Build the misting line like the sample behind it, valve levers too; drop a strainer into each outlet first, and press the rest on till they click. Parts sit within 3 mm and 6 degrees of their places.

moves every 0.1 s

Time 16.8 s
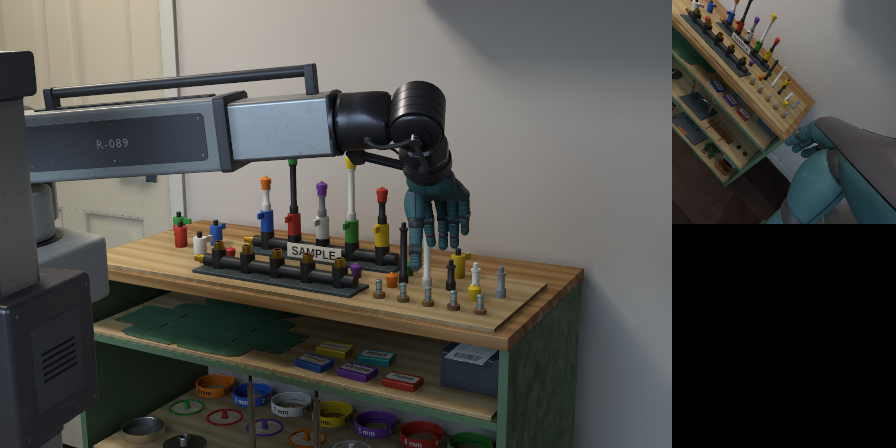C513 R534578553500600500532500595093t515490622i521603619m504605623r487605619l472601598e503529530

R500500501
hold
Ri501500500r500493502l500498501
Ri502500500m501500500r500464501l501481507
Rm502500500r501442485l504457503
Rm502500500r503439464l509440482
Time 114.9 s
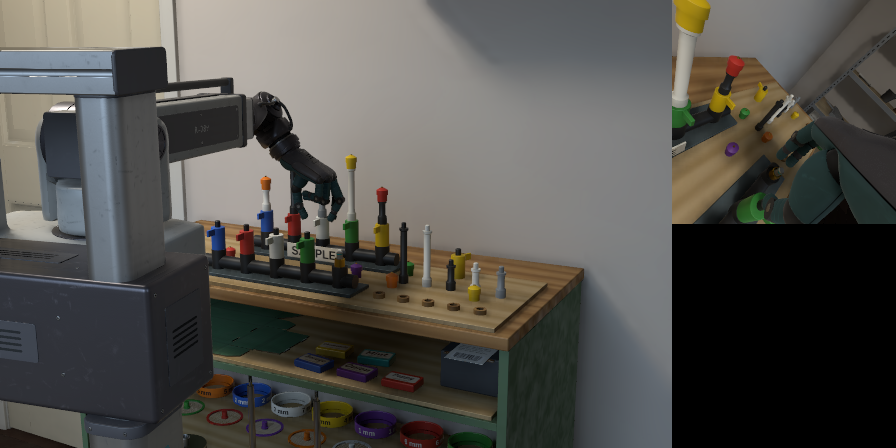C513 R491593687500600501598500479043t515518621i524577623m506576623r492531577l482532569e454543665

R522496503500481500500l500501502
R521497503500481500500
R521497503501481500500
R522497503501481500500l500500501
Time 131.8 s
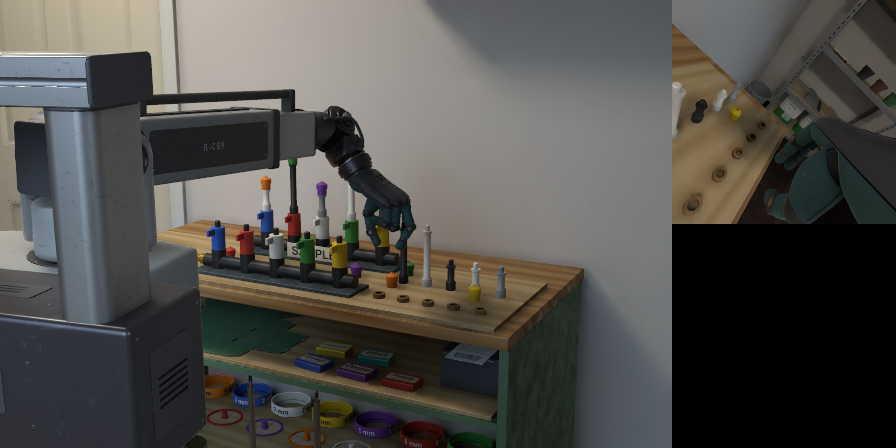C513 R526598648500600499592500460031t515524622i523570623m506571623r491531578l481533570e485546635

R551507514501483499500t501512497i500494499m500494498r500500497l501499498
R550507514501482499500t500501500i500499500m500499500r500501500l501500501
R550508514501482499500t501507498i500496499m500496499r500500499l501500500
R550509514501483499500t500496501i500502500m500501501r500500501l500500502
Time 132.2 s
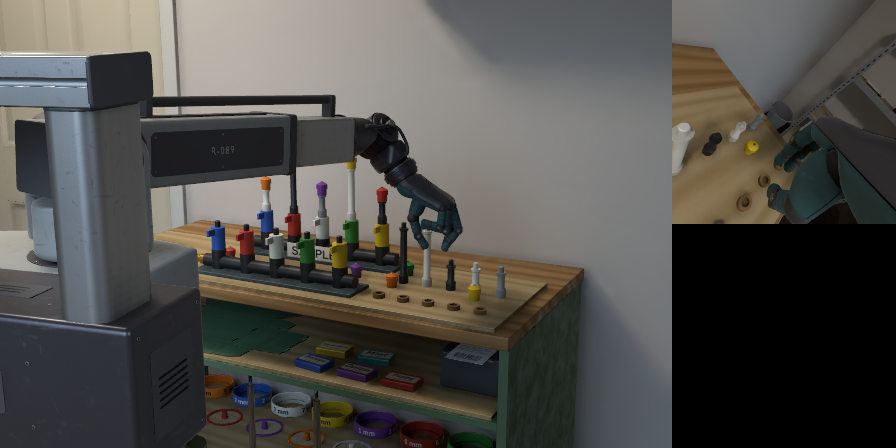C513 R548601654500600499599500485021t516531621i523566622m506567622r492531578l482532570e502549636

R550509514501483500500m500501501l500500501
R550509514501483500500i500503501
R549511514501483499500
R547512513501484499500
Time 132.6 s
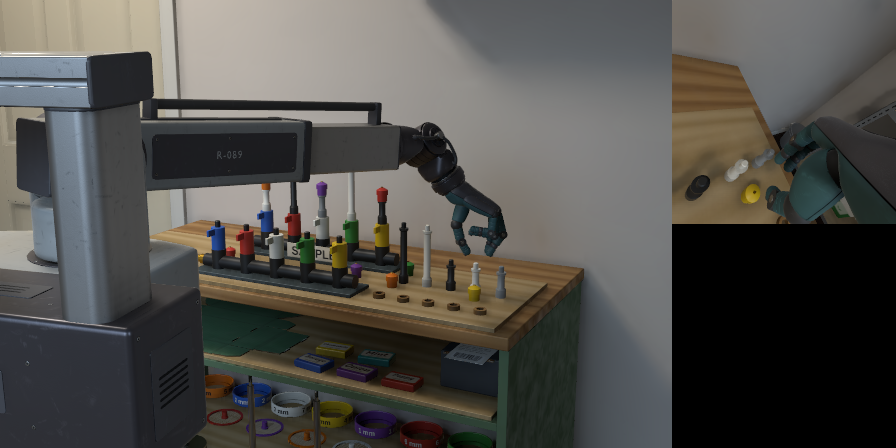C513 R569606660500600499600500510027t515527622i523569623m507569623r492531578l482532570e522552636

R538513510501487499500
R527513507501491499500
R513508505500495499500
R504502502500498500500
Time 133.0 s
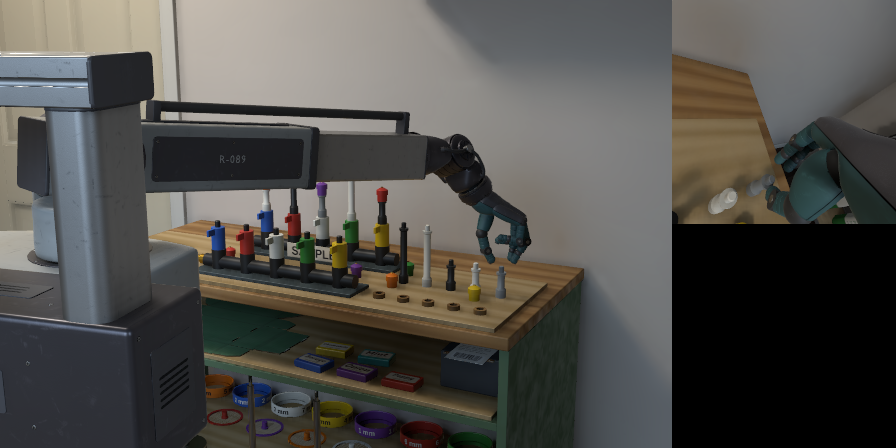C513 R578610663500600499598500521027t515527622i523569623m507569623r492531578l482532570e534557637

hold
R500500500
R500502501t500501501i500497500m500498500
R500514501t500504501i500494500m500495500
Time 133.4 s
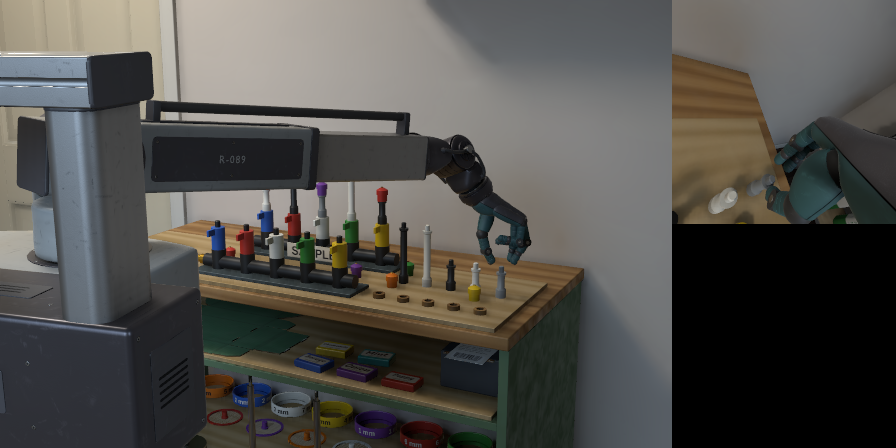C513 R578611663500600500598500521026t515527622i523568623m507568623r492531578l482532570e534557637

R499525501t500505500i500493500m500495500
R499527501500500499500t500506500i500493499m500495500
R500522501t500505500i500494499m500495500
R500513500t500505500m500495500
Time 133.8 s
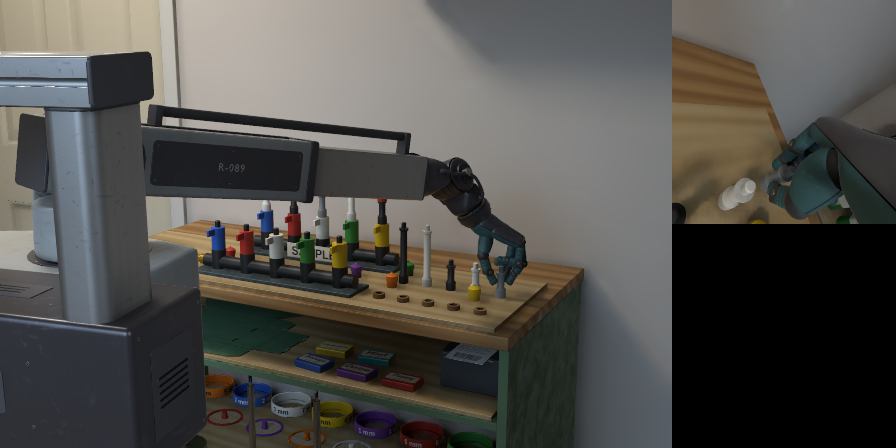C513 R578621663501600500598499521012t516534622i524559622m507561623r492531578l482532570e534566637

Rt500504500i500497500m500495500
Rt500500499i500501500m500498500
R500500501t500506497i499497499m500497498r500500498l501500499
Rt501513495i499494499m499494497r500499496l501499497
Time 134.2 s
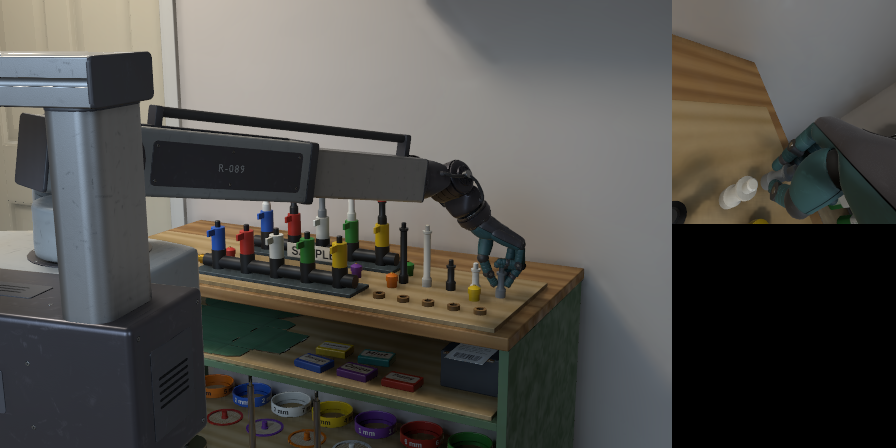C513 R578622663501600500598499521008t516535621i523558622m507558623r492531577l482532570e534567637

Rm499495497l502499496
Rt501511496r500499496l502499496
Rt501511496i499494498m500494498r500499496l502500496
Rt501512496r500499496l501500496
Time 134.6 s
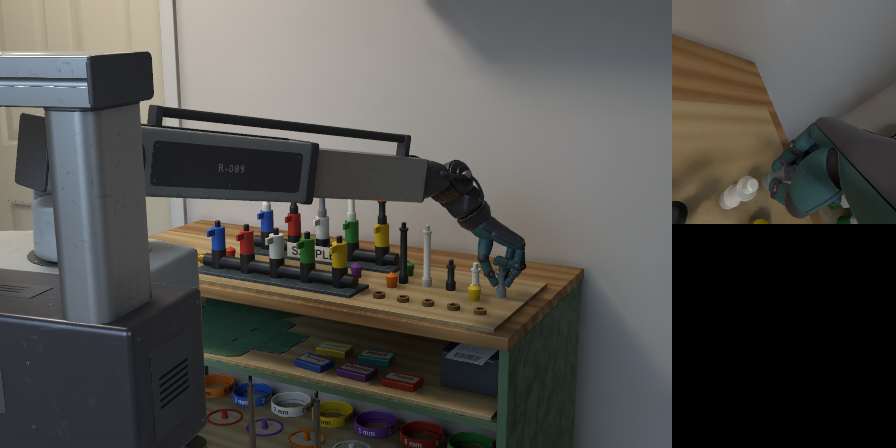C513 R578622663501600500598499521006t516536621i524557622m506558622r492530573l483531564e534567637

Rm500494498r500499496l501499496
Rr500499496l501499496
Rt500512495r500499496l501500497
Rt500513495i499494498m500493497r500499496
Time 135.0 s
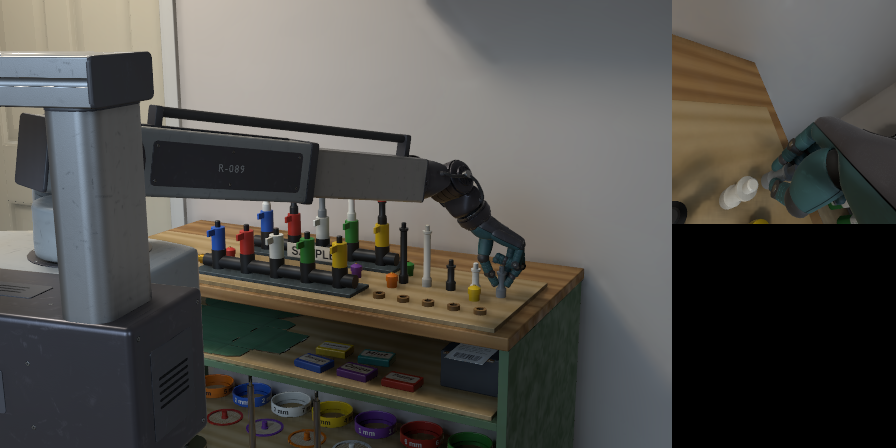C513 R578622663501600500598499521006t516537621i524557622m506558623r492529569l484530560e534567637

Rr500499496l500501498
Ri499493498r500500496
R500497500t501514494l500501498
R500493500i498493498m499492496r500500497
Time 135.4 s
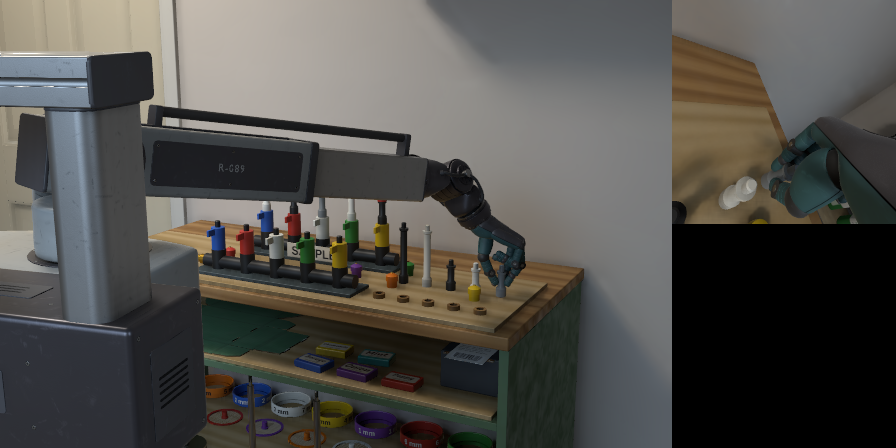C513 R578621663501600500598499521005t516537621i524557622m507558623r492528565l483531557e534567637

R500488500r500500497
R499483501t501515494
R497476502
R493470503i499492498
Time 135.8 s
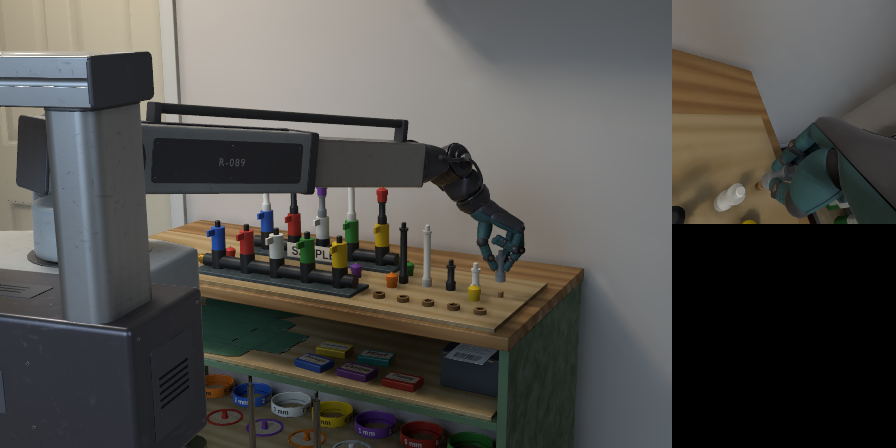C513 R577612664501600500598499521005t516537621i523557622m506557622r492528564l483531556e533560637

R482465505
R471463509
R462467512
R458473514
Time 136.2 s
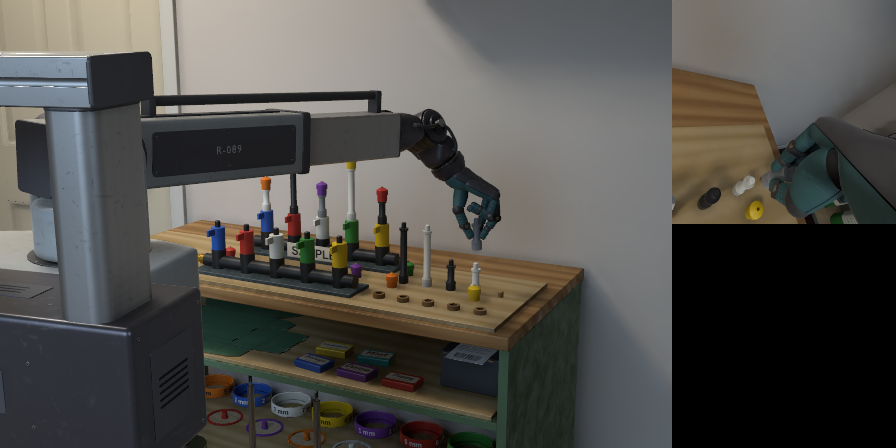C513 R564597667501600500598499521005t516537621i524556621m506557622r492528564l483531556e522547639

R454480515
R453483515
R452487515
R451489516
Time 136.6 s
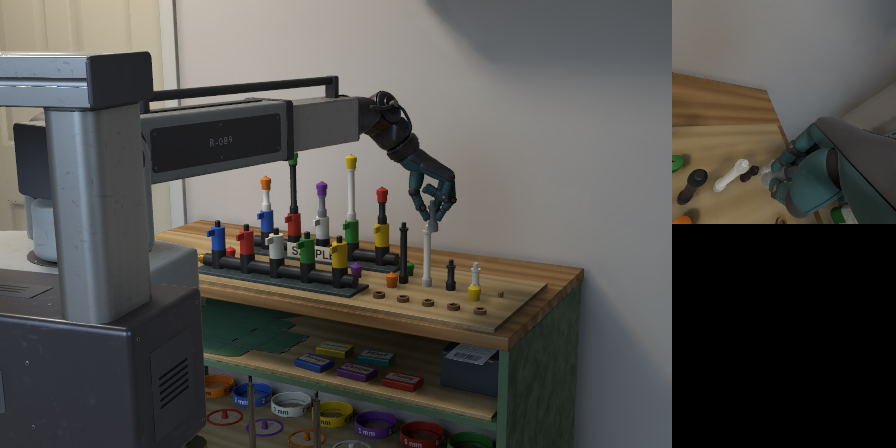C513 R543590673502600500598498521005t516537621i524556621m506557622r492528564l483531556e504541642

R451491516
R451493516
R451495516
R451496516
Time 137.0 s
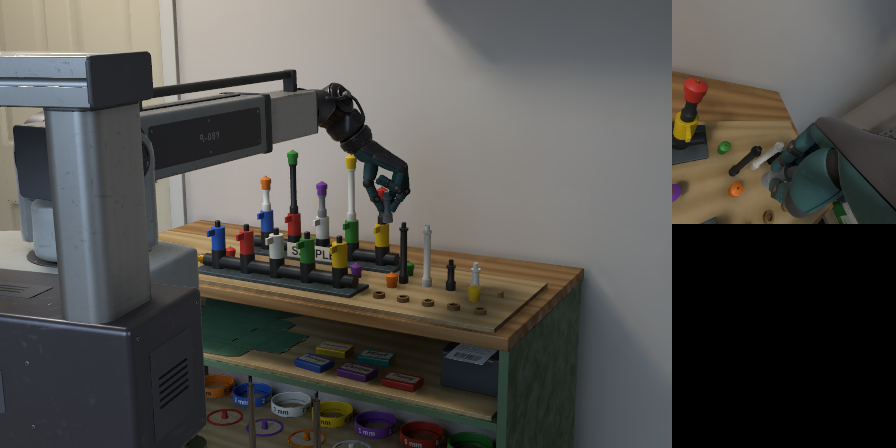C513 R521587679502600500598498521005t516537621i524556621m506557622r492528564l483531556e485538647

R451498516
R450499516
R450500516
R451501516
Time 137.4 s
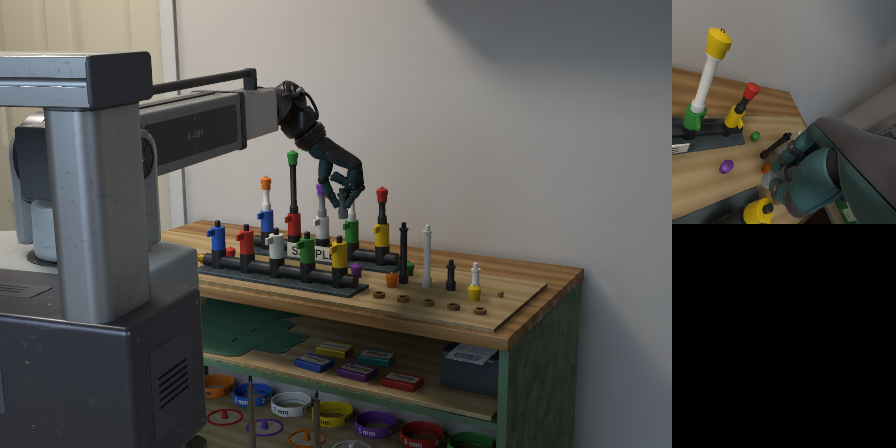C513 R499587685502600500598498521005t516537621i524556621m506557622r492528564l483531556e466537651

R451502516
R451503516
R452505516
R454507515
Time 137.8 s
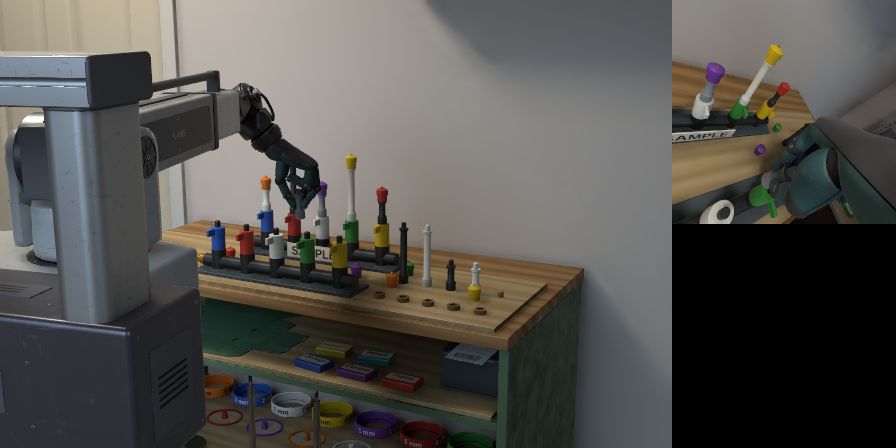C513 R477588692502600500598498521005t516537621i524556621m506557622r492528564l483531556e448539657

R462509512
R473510509
R487507505
hold
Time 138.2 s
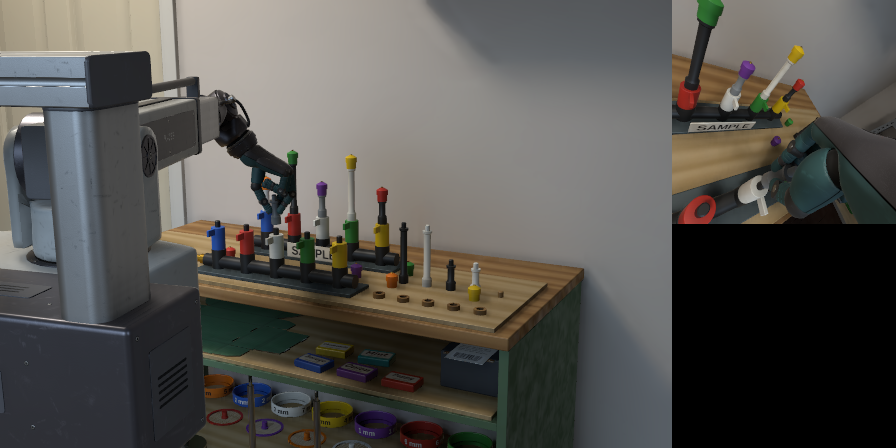C513 R467592694501600500598499521005t516537621i524556621m506557622r492528564l483531556e438541660

hold
hold
hold
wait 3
R502501501496500503500
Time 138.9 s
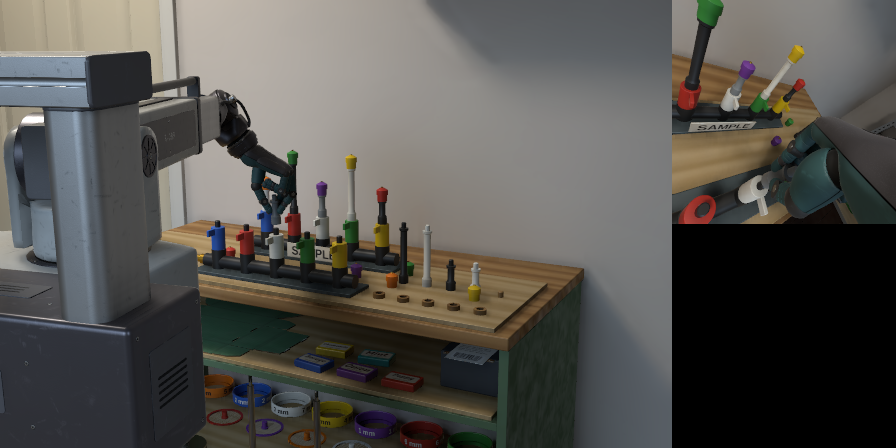C513 R467592694501600500598499521005t516537621i524556621m506557622r492528564l483531556e438541660

R502503502493500505500
R502503501495500504500
R502504500
R501507500
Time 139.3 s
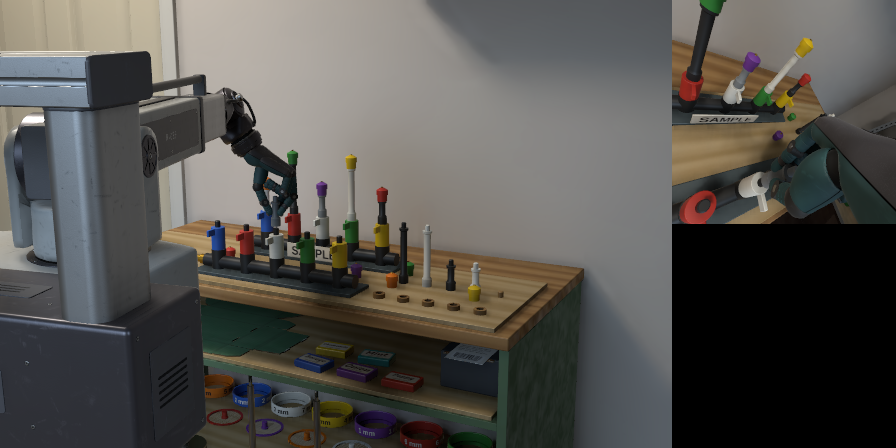C513 R467593694496600494598505521005t516537621i524556621m506557622r492528564l483531556e440541663

R501511500
R501512500
R501513500
R501513501
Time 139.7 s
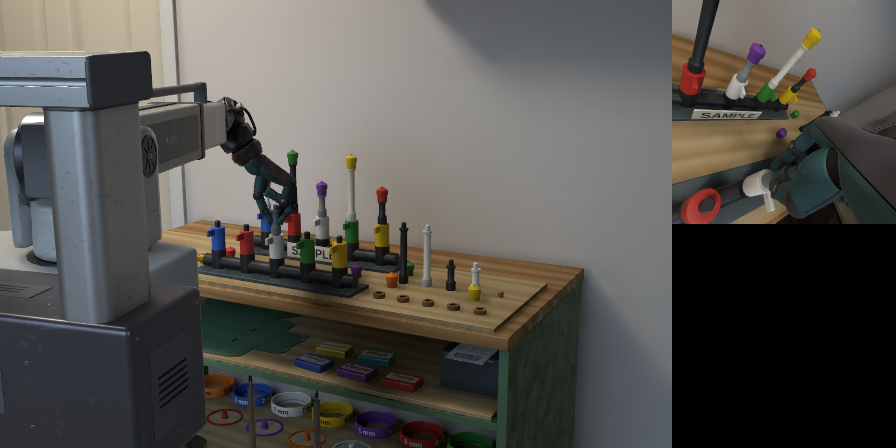C513 R467597694496600494598505521005t515537621i524555621m506557622r492528564l483531556e440545663

R501514500
Rt502517493
R501511500
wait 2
R500506500t501509497i499498499m500497499r500500499
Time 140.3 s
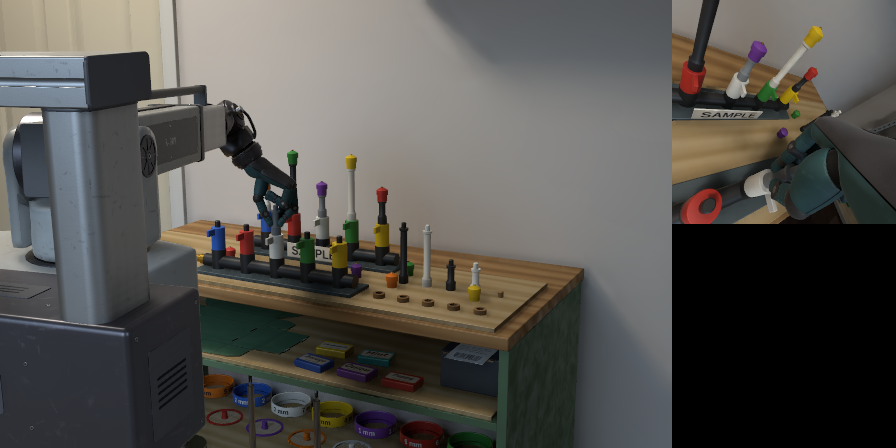C513 R467599695497600494598504521004t515536621i524554621m506556621r492528564l483531556e440546664

R500502500t500501500i500501500m500500501r500500501
R501500500t500499500m500501500r499500500
R501498500t500499500r500500499
R501497500i500501500m500501499r500500499
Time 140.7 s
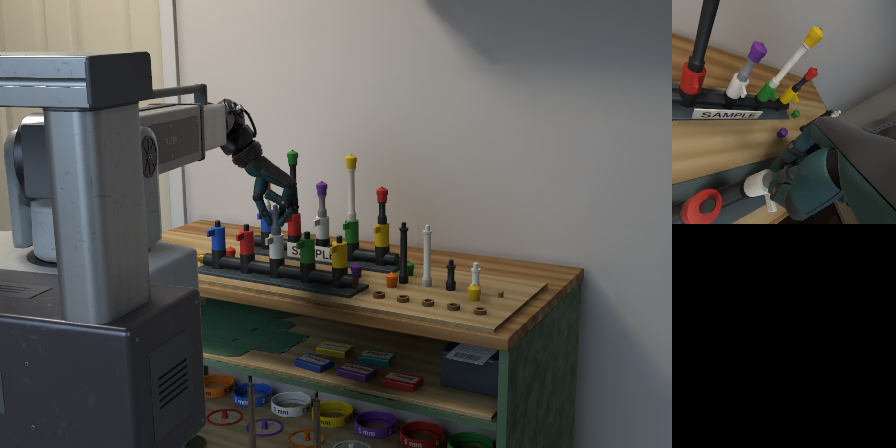C513 R467598695496600494598505521008t515534622i524556621m506558621r492528565l483531556e440545664

R501497500t500499499m500501499
R501493500t500495500i500505501m500505500r500500501l500500501
R501487500t500491500i500512502m500510501r500501506l500500502
R501474500i499513501m500510501l499500507
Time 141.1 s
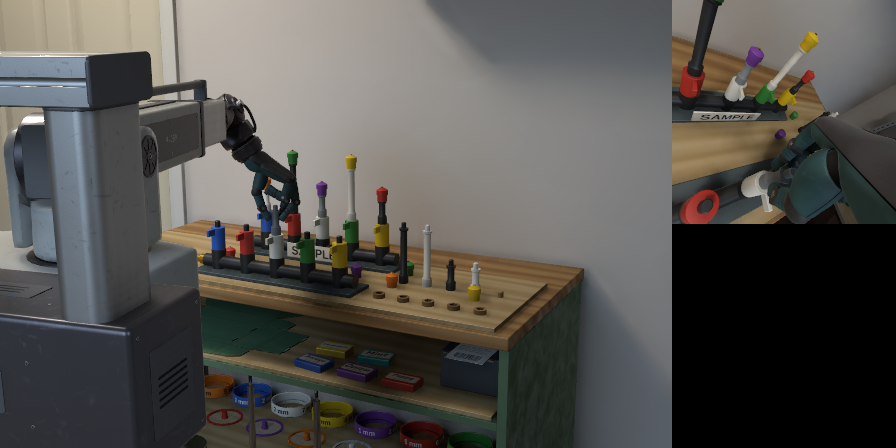C513 R467595695496600494598505521018t515530621i524562623m506563621r492528566l483531557e440542663

R504464500t500496500i499508500m500506501r499502510l499500510
R520469495i500502500r499502508l499501507
R538480490r499502506l500501506
R548491487501500499500l500501505
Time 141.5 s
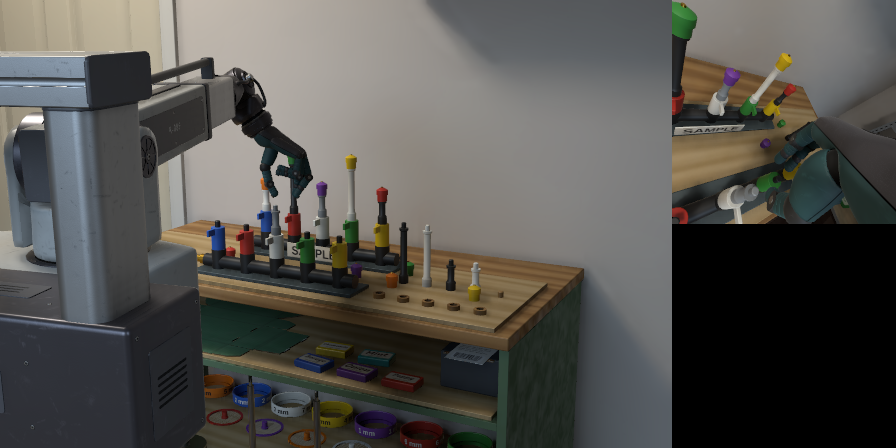C513 R475582693496600494598505521029t515526621i524569623m506569622r491531576l482532566e447532662

R552499486
R553503485501500499500r500500501
R552505485501501499500
R552507485501501499500l500500501
